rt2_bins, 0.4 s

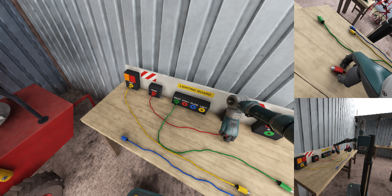R 517 -384 21, 17 -14 -98, -97 12 -19, 27, tips 16 28 123, 23 69 125, 6 69 125, -10 41 65, -21 39 58. Base. Camera 133 13 623, 68 16 -71, 22 -97 0

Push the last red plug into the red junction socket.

0 127 128 123 128 128 128 200 128 128 129 128 124 129 128 125 128 128 128 129 128 128 129 128 128 128
